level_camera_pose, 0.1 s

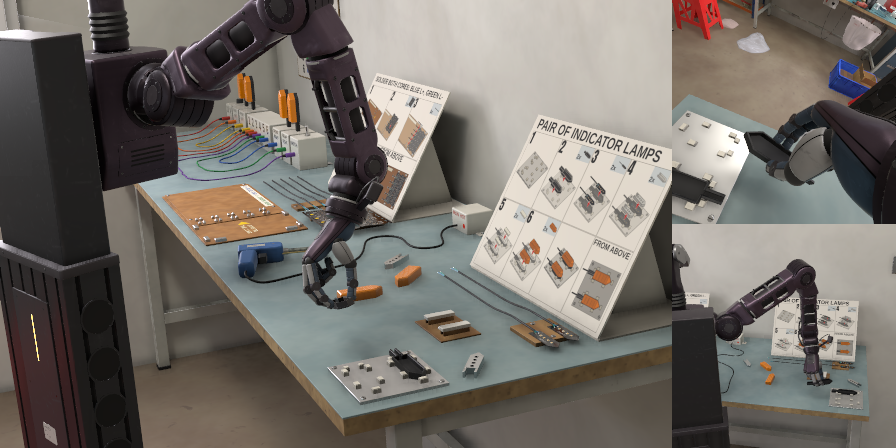R -34 522 1494, 25 93 -27, -96 19 -22, 21, tips 13 21 104, 20 54 105, 5 55 105, -8 34 48, -18 34 44. Base. Camera 615, -2 26 96, 100 7 0
R491630624525593473404519478021t500500500i500500500m500500500r500500500l500500500 B500500500

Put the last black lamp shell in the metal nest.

R495633609519595476405512472006t501516496i499492497m499492497
